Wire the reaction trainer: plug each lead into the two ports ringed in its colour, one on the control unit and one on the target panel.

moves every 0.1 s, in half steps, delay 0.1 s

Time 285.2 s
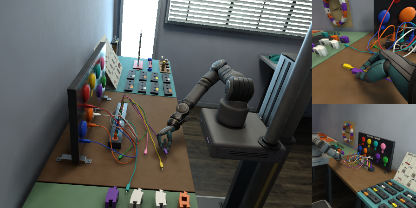C529 R531670468512564424401500484001t513530605i513550605m506537554e601598553

R431400585500540500500t501507498i501493498
R433398587500542500500t501509498i501492498m500500499
R436396590500544500500t501510497i501491497
R440396590500546502500t501511496i502489496m500501498
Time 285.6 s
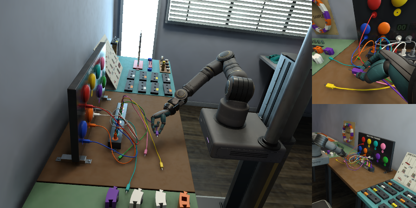C529 R520654481497565424400500505001t514530605i513551605m506537555e606584551

R444400591500548502500t501512496i502488496
R446406590500550502500
R449420588498552500500
R451436584498552500500
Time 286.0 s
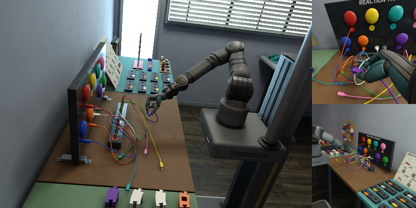C529 R510639495477565427405500530001t514531604i513550605m506538553e611570546

R452456583500554500500
R450472582500554502500t500507497i501492497
R448490582500554502500t500504499i501495499
R446504583500554502500m500499501
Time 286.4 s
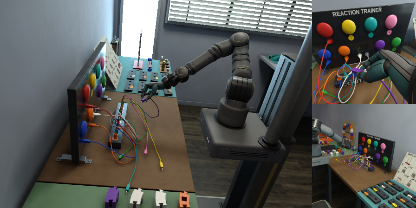C529 R502632508458564436417500555001t514530604i513550605m506538553e608561540

R443512585500552500500t501506498i501494498
R436514590502554500500t501508498i501493498
R427516594502554500500t501509497i501492497
R421518597502554500500t500510497i501491497m500501499
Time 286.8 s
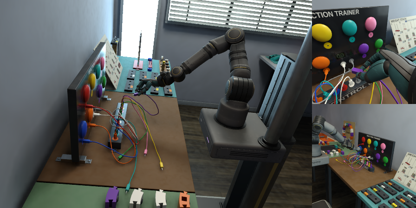C529 R493633522441564450436500576001t514530605i513550605m506537554e598557537

R413524595502554500500t501511496i502489496
R408534588500554498500t501512496i502488496
R405550572500552498500
R406566554500550498500
